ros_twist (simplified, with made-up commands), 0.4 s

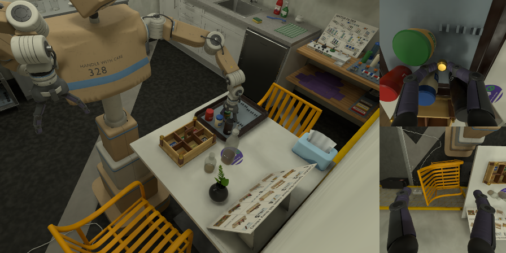R 337 -277 1406, 0 0 -100, 0 100 0, 126, tips 0 -74 146, 0 74 147. L 403 506 992, 0 0 -100, 99 16 0, 16, tips 0 15 145, 0 -17 146. Base. Camera 976 -337 1947, -50 48 -72, 64 77 6

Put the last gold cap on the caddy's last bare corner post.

right_twist: {linear: {x: -0.001, y: 0.000, z: 0.000}, angular: {x: 0.00, y: 0.00, z: 0.00}}
right_gripper: {position: 0.126}
right_thumb: {thumb_x: 0.000, thumb_y: 0.000, thumb_z: 0.000}
right_index: {index_x: 0.000, index_y: 0.000, index_z: 0.000}
left_twist: {linear: {x: 0.013, y: -0.045, z: 0.185}, angular: {x: -0.01, y: 0.00, z: 0.19}}
left_gripper: {position: 0.001}
left_thumb: {thumb_x: 0.000, thumb_y: 0.000, thumb_z: 0.000}
left_index: {index_x: 0.000, index_y: 0.000, index_z: 0.000}
cmd_vel: {linear: {x: 0.000, y: 0.000}, angular: {z: 0.000}}
